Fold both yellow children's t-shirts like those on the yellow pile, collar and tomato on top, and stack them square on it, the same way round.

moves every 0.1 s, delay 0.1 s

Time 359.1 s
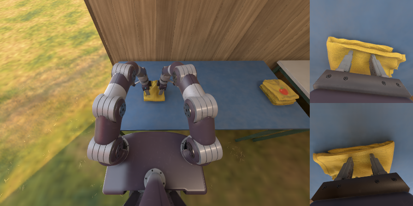C561 R512683383483599500504501400050e534583330 L486685383517599501497500600050e468582331 E500560

hold
hold
hold
R500500499
hold
R500501499 L500500499
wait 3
R500500499
hold
hold
R500500495 L500501495
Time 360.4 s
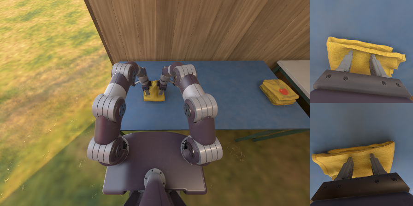C561 R512684383483599500504501400050e534583331 L486685383517599501497500600050e468582331 E500560

R500501488 L500501488
R500500484 L500501483
R500500482 L500500481
R500500482 L500501481
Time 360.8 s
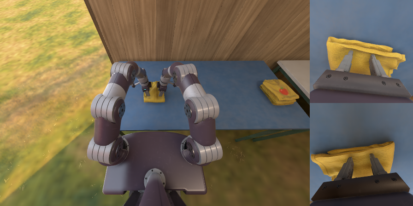C561 R512684379483598500504501400050e534580328 L486685378517599501497499600050e468578329 E500560

R500500483 L500501482
R500500483 L500501482
R500500483 L500501482
R500500482 L500500482
